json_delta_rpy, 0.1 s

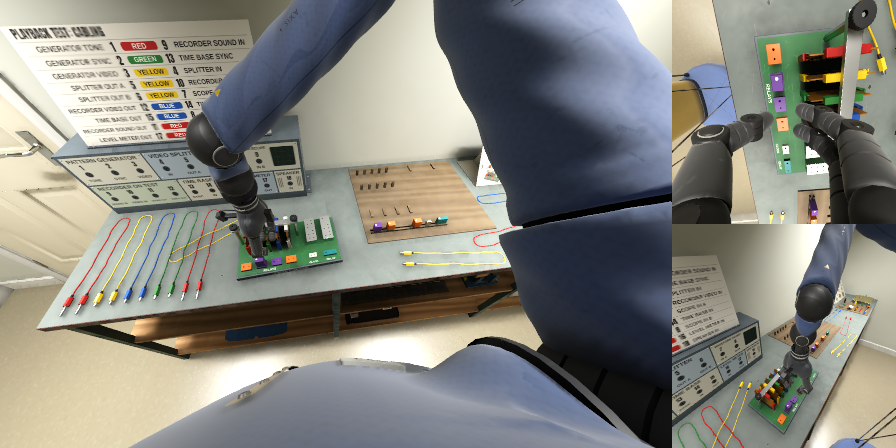R 526 155 143, 4 0 -100, 100 -9 4, 27, tips 0 -25 176, 15 24 178, -15 24 178. Base. Head -7 52. Camera 131 -10 712, 61 -7 -79, -12 -99 0

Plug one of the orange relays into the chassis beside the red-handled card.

{"arm": {"position": {"x": 3.3, "y": -15.7, "z": 1.9}, "rotation": {"roll": 0.0, "pitch": 0.6, "yaw": -7.0}, "grip": 0.19}}
